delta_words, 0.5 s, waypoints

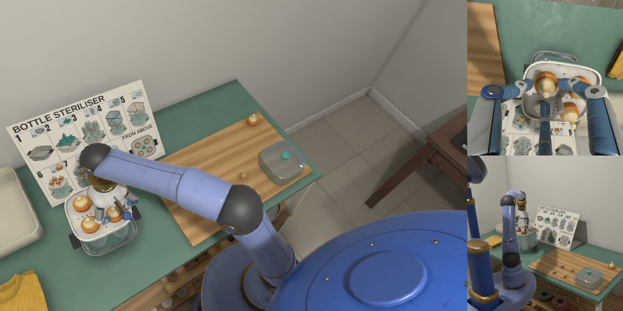R -205 903 401, -1 100 1, -98 -1 -18, 46, tips 0 -30 145, 27 16 146, -27 16 146. Base. Camera 1111, 12 82 55, 99 -14 0

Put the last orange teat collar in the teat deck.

R right 47 up 43 away 57 tipaway 0 open 5t500497502i501500501m499501501 B500500500
